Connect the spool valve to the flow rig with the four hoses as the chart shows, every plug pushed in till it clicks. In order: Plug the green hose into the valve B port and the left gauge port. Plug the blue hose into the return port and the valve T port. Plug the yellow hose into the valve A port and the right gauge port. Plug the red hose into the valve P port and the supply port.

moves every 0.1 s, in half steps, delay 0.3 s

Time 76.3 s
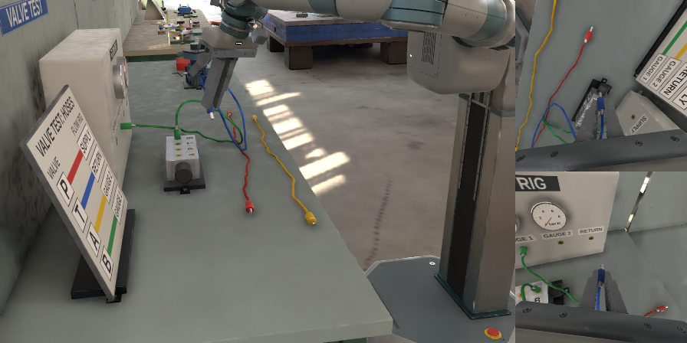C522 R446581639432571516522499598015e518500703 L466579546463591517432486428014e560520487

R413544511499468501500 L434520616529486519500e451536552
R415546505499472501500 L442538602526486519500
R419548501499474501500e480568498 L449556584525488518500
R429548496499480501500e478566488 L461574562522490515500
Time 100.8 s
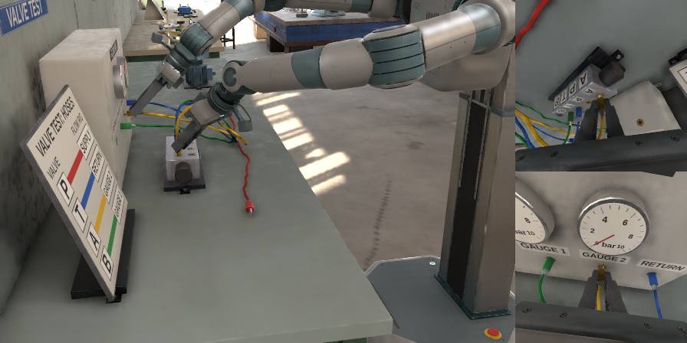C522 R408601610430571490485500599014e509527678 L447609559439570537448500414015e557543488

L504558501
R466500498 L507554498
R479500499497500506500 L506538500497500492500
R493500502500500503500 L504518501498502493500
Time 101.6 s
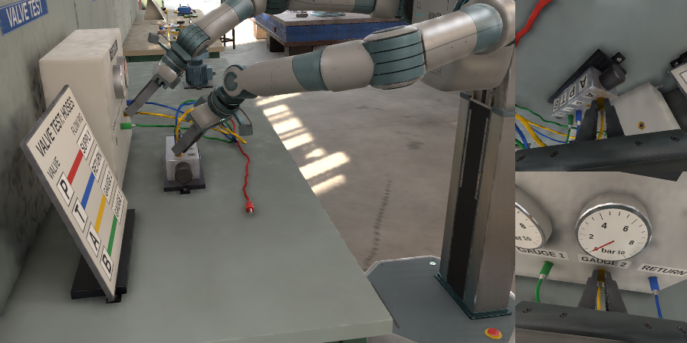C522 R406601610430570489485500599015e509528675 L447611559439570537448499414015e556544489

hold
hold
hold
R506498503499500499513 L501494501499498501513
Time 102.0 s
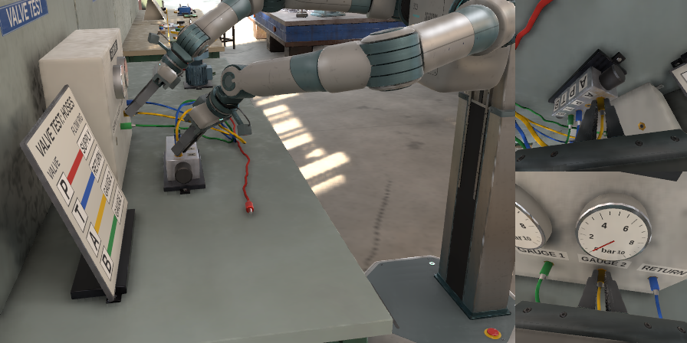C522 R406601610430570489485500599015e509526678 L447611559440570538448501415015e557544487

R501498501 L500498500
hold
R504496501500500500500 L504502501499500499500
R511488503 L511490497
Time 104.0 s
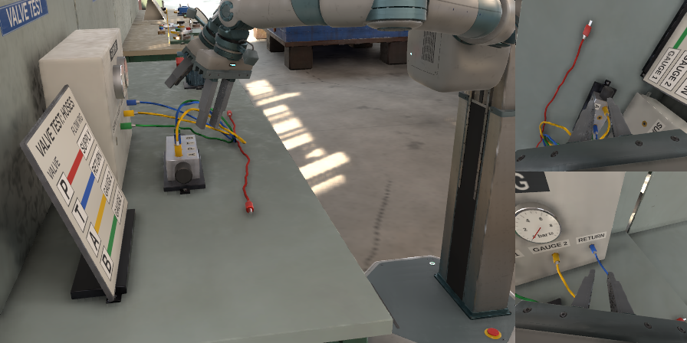C522 R436588641435570529541500591028e513507693 L468591544472596506425482437028e556517491

R568524600500550500500 L539540465458520474500
R568524600500550500500 L539544465458520474500
R568524600500550500500 L537544466460520476500
R566528596501548499500 L537544466460522476500
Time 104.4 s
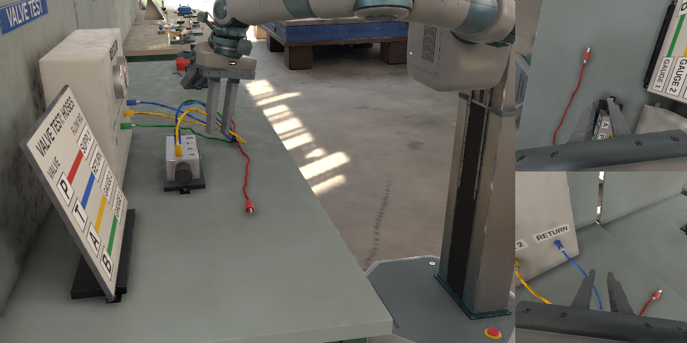C522 R444591656444571543561500579028e514507697 L473595539484598489417481448028e553515495

R566534593501548499500 L536542465461522474500
R566542587501548499500 L536542465460522473500
R565550583500550500500 L536542465458520474500
R562558577500550500500 L536542465458520474500
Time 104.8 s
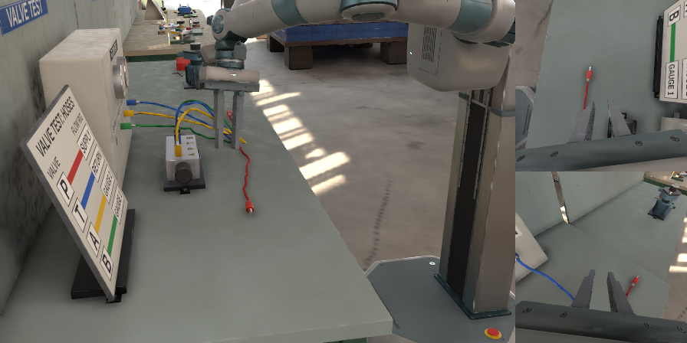C522 R455596671457571556580501560028e514509703 L479603533495595469409483463028e548515502

R559564572500550500500 L534540466460520476500e465520558
R554568565501546499500 L533538468461520477500e466524556
R548564557501542499500 L530534471463518478500
R541552544500534500500 L526526475470516482500
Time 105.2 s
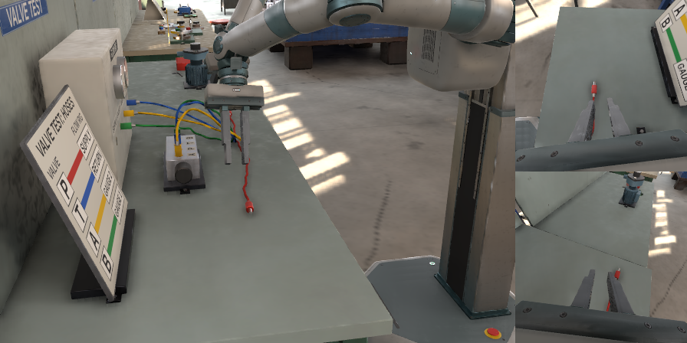C522 R465606686477571566594500533028e514517709 L485611527504584446403491478028e541518512

R532540533500526500500 L518520481477512487500
R520522519 L512510490
hold
L506500497
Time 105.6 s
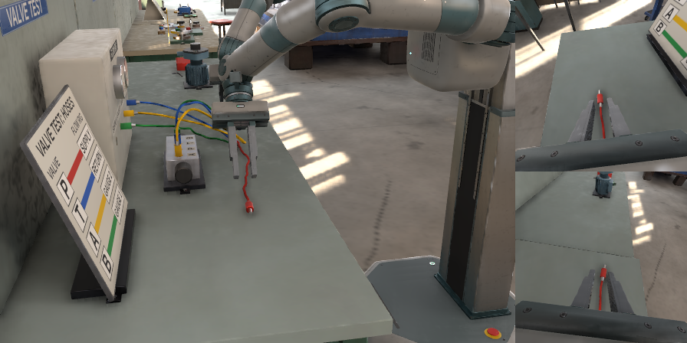C522 R472615694491571570599500513028e514524711 L489616523507573432401498489028e537521518

hold
R503498500
hold
hold
hold
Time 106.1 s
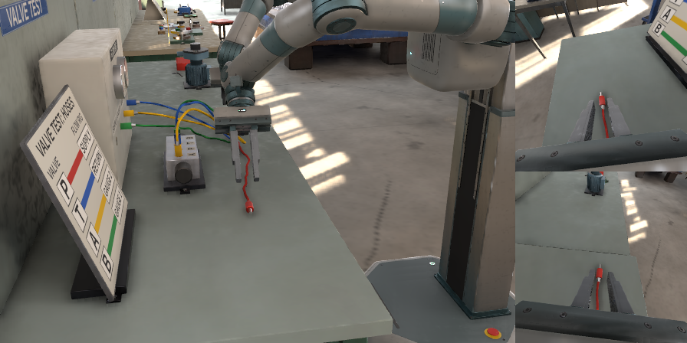C522 R473616695493571570600500510028e514525712 L490616522507571430401500490028e536522519

hold
L503500497
hold
hold
L503498500
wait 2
R499510507 L501510493
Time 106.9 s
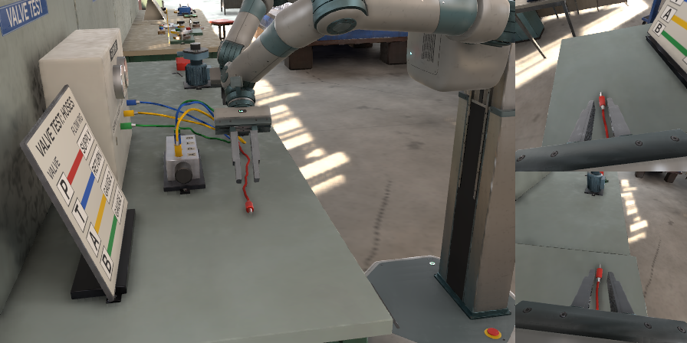C522 R473616695493571570599500510028e514525712 L490617522507571430401500490028e537522519

R498524514 L502524483
R496542524 L503540473
R495552528500498500500 L503550467
R498550528 L505548469500502500500
R498540526 L503542473e502544486
R499530518 L504530479e504542484
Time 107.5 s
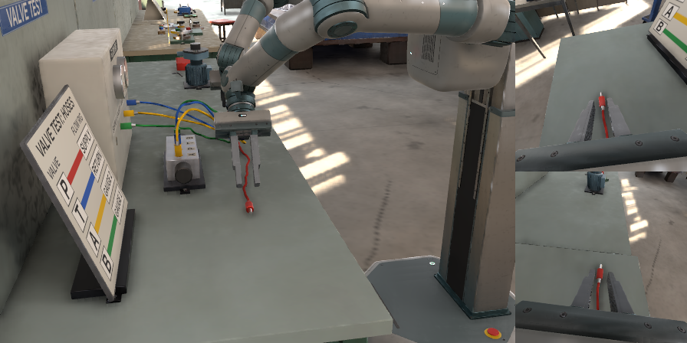C522 R472620697493571570599500510028e514527712 L490620520507571430401500490028e537524518

R500522514 L504524484500500500500e504538487
R500514508 Le504528490
hold
hold
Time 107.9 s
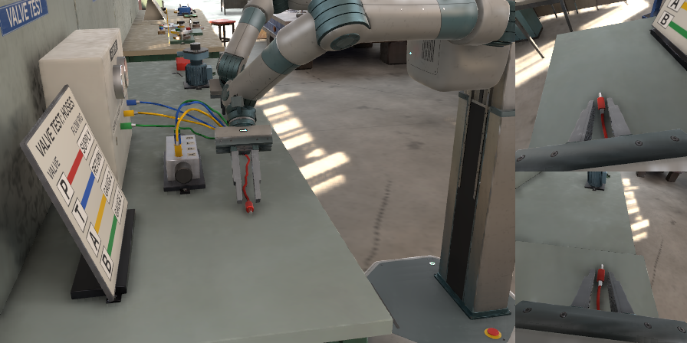C522 R472628701493571570599500511028e514532714 L490627515507571430400500491028e538531515

hold
hold
hold
hold
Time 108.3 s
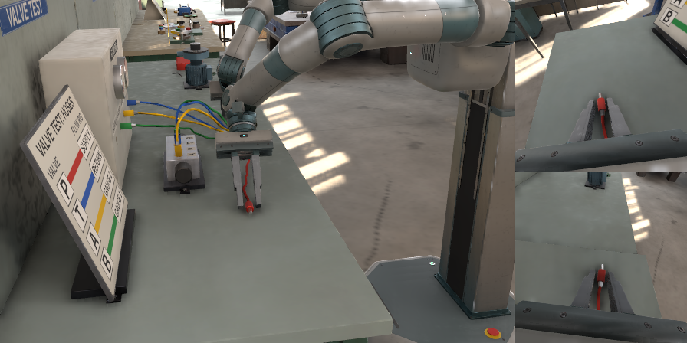C522 R471629702492571570599500511028e514532714 L490629514507571430400500490028e538533514

L500498503
hold
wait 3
R503500503500500500472 L501498499500500500472
hold
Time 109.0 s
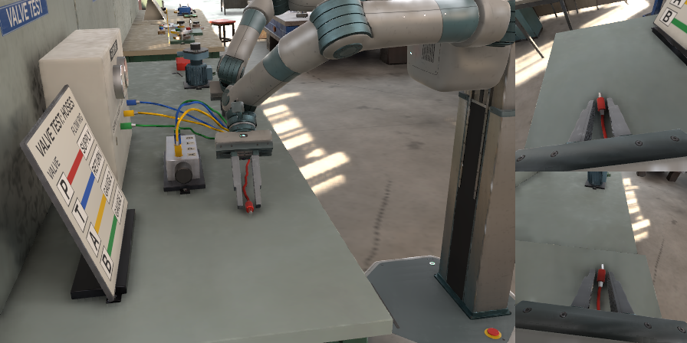C522 R471629702492571570599500511028e514532714 L490629515507571430400500490028e538533514

hold
hold
L501498501
hold
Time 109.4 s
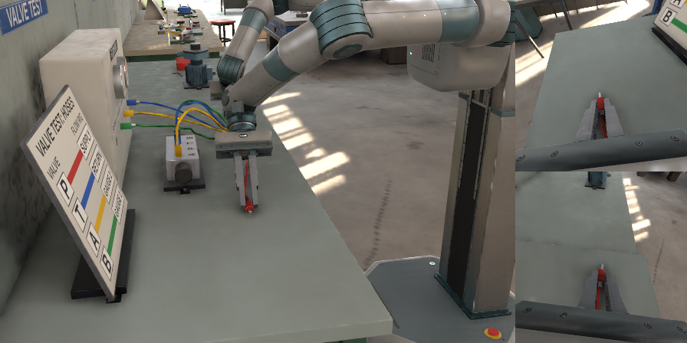C522 R471629702492571570599500511015e514532715 L490629514507571430400500490015e538533514

hold
R507484498499502501500 L504488501500502500500
R511464497494504503500e506472511 L506478503500506500500
R520432494487508507500 L507462504500510500500
R528404491483512509500 L511448505500514500500
R542388487478514512500 L514434508500518500500
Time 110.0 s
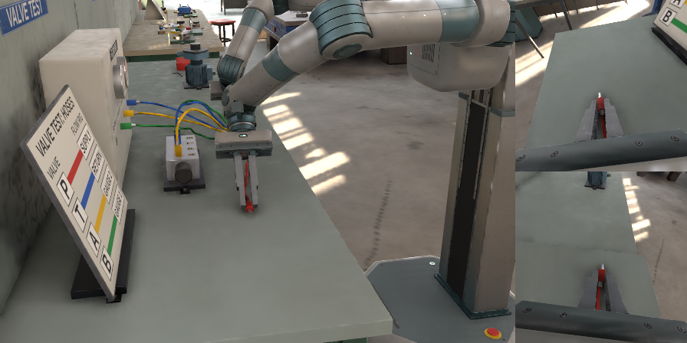C522 R472628702492571570599500511014e514532715 L490629515507571430400500491014e538533514

R553380484476516513500 L519424509500522500500
R567384484474518513500 L522418512500526500500
R576388481472520515500 L527416515500526500500
R579396475469522515500e554444568 L532418516500528500500
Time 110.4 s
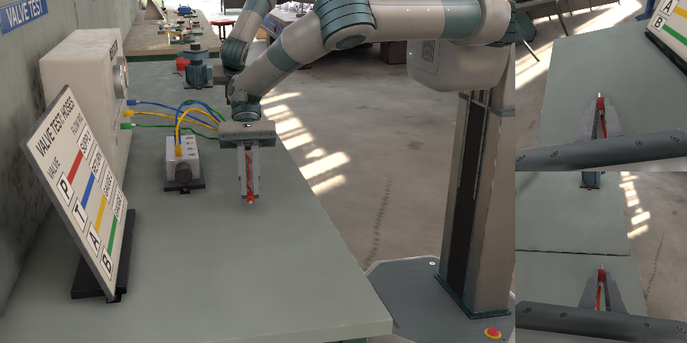C522 R476614700492577563600507505014e520520725 L491620516501571429400500499014e541525510

R574404465468522516500 L534420519500530500500
R554416449468522516500 L539424520500530500500
R529428431468522516500 L543428521500532500500
R497442410468522516500 L545432523499532499500
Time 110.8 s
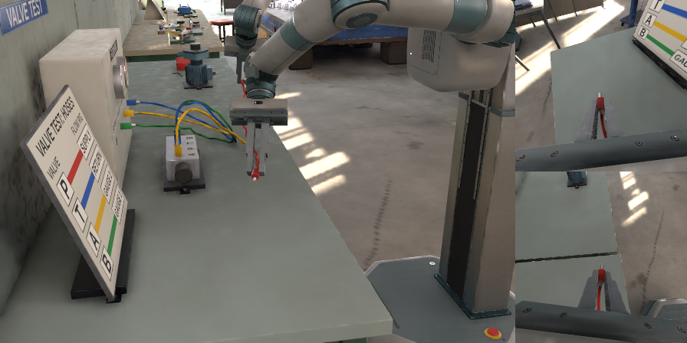C522 R487596697491586551599515493014e529510737 L495607518490571430401500514014e546514505

R471454390468522516500 L543436521499532499500e536446476
R451460377468522516500 L536440520499532499500e535450481
R441466370467520518500 L525442518500532500500e536454479
R435466367467520518500 L506446514500534500500
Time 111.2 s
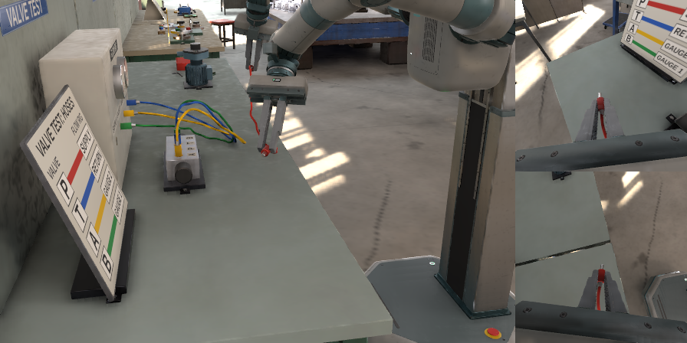C522 R491585686488592536595521478014e531506738 L502596522477571433405500532014e552505501

R434468366467520521500e467492433 L492448512500534500500
R435472365468520519500e465496429 L475452506500534500500
R438478365467520521500e467500430 L460456501500534500500
R441486362465520519500e465508429 L442460497500534500500
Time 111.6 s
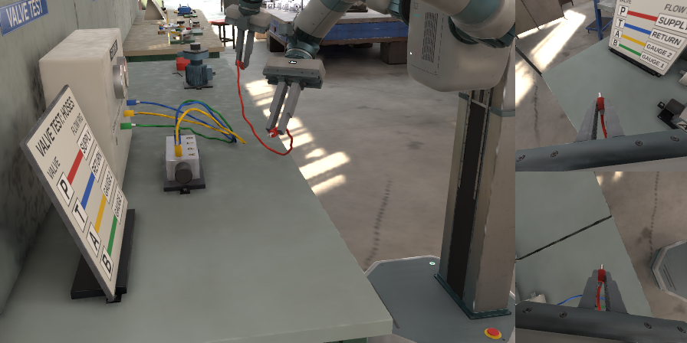C522 R483581669484596523590524464014e527504731 L505588524467570437412500547015e556499498

R445492360465522519500 L431464495500534500500
R449500359467522518500 L422468495500534500500
R452504356468520519500 L418474497500534500500
R453508357467520521500 L416482498501534501500
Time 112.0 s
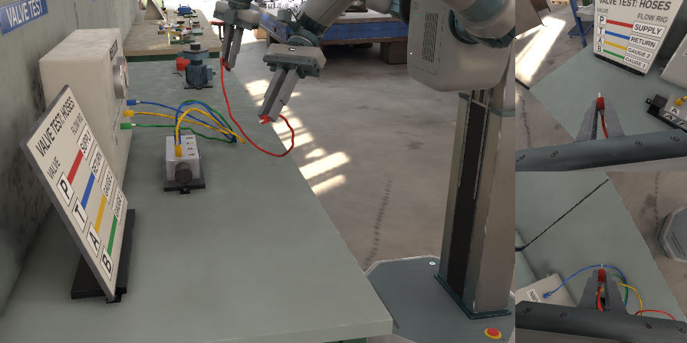C522 R473577647476597509583525450014e521503720 L499581525456571445422500562015e562495494

R455510356467520521500 L417488501501534501500
R455510356465520519500e473530414 L418498505500534503500
R455510356465520519500 L418504508499536501500e495544482
R453508357465520519500 L421514511499536501500e490550485
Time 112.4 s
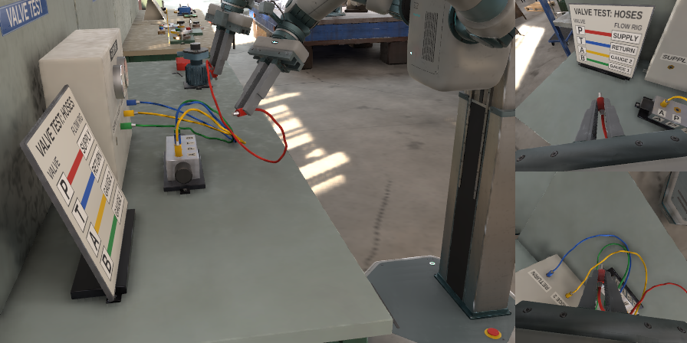C522 R464578621465594494572522435015e515507704 L485577524446571455436501577015e566496490

R455510358467520521500 L420520512500534500500
R458516364468520519500 L421528516501534501500
R460524374468520519500 L421532519501534501500
R463540391469520518500 L424536522500534503500
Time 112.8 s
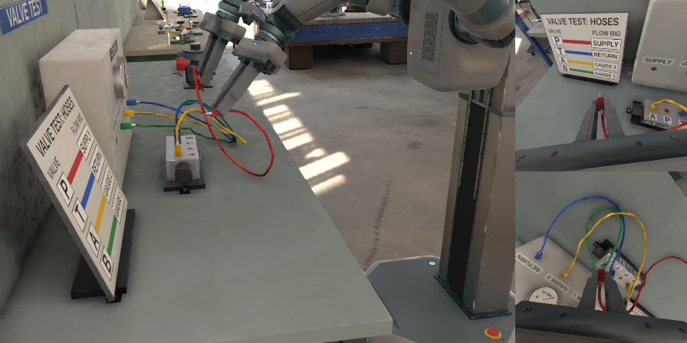C522 R457579601457588483564517425015e512510694 L473578525439571464450501587015e566500488

R466556410472518518500 L427534522500532503500
R471574437475514515500 L435532519499530501500
R478586457479512513500 L445526517500526500500
R484580479483510512500e495572482 L459520514500520500500
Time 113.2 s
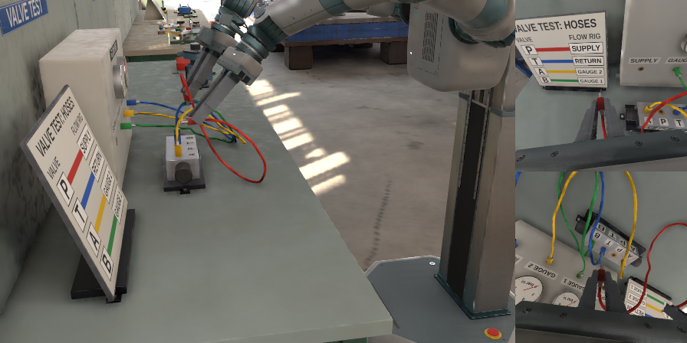C522 R450584578445579473552508415015e510520677 L458584527433571478469500595015e562508488

R491566489487506507500 L471514511500514500500
R497540497 L483508506
R500520500 L493502504
L499498504
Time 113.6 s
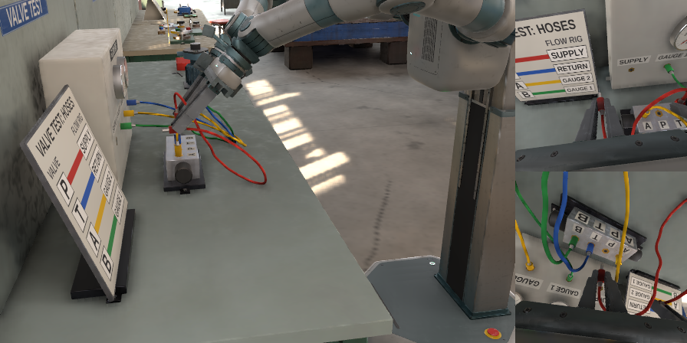C522 R446597571438572469546501411015e509531673 L449589530431571487482500598015e560511489

hold
hold
hold
hold
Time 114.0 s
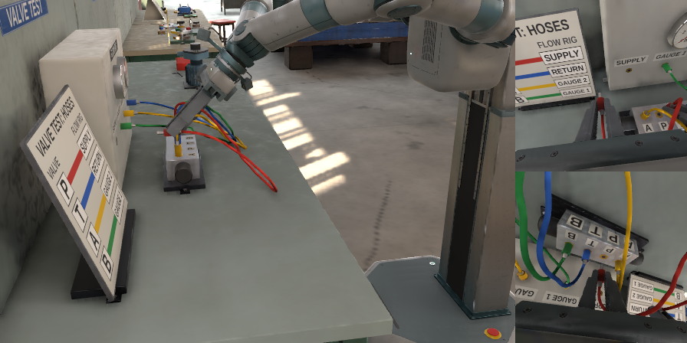C522 R445601570437571468545500411015e509534673 L448590530430571489485500599015e559512489

hold
R502498504 L503496503
hold
hold
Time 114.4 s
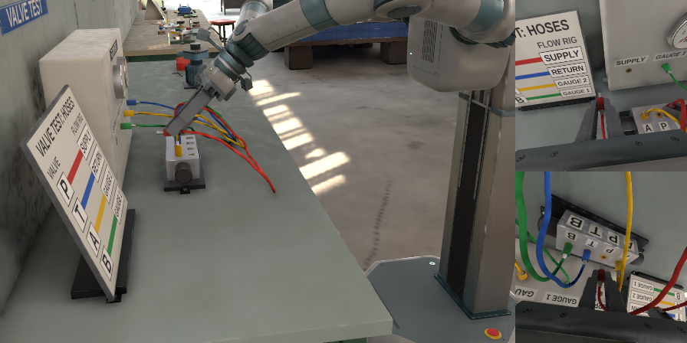C522 R445601570437571468545500411015e509534673 L448590530430571489485500599015e559512489

R501506501
R501516499
R501526499 L503498503
R500528500
R501526501
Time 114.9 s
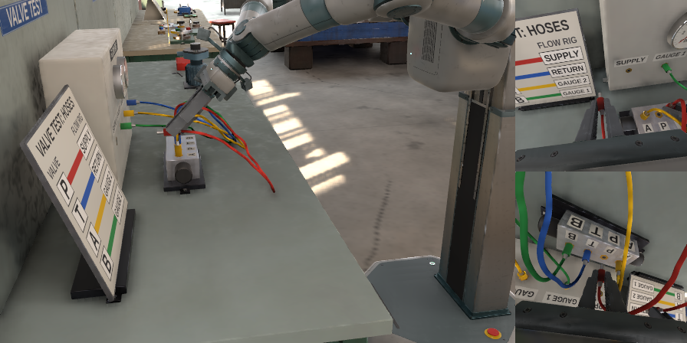C522 R445601571437571468545500411015e509534673 L448589530430571489485500599015e559512489

R501522501
R503518503
R503520503
R503524503
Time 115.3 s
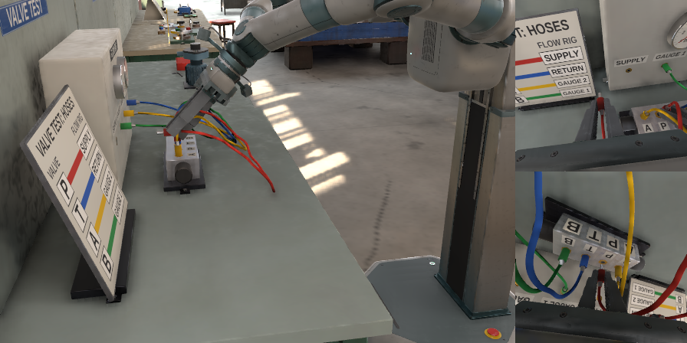C522 R445606570437571468545500411015e509538672 L448590530430571489485500599015e559512489

R500532503501502499500
R500538503501502496500
R500542503504500493500
R500554503505500491500
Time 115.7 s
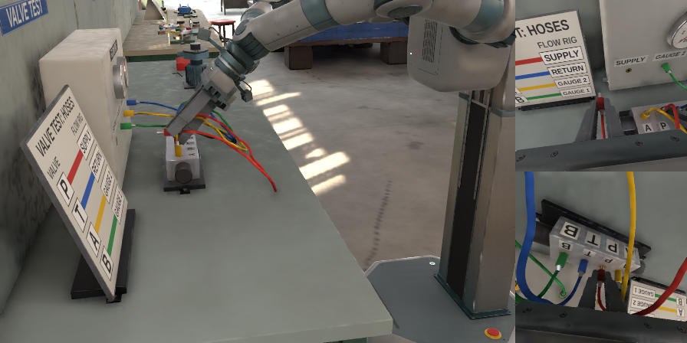C522 R445608570437570468545500411015e509539672 L448589530430571489485500599015e559512489

R502554504505500491500e502522477 L499500501
R503556506e502518480
R504554507e503516489
R503536506505500491500
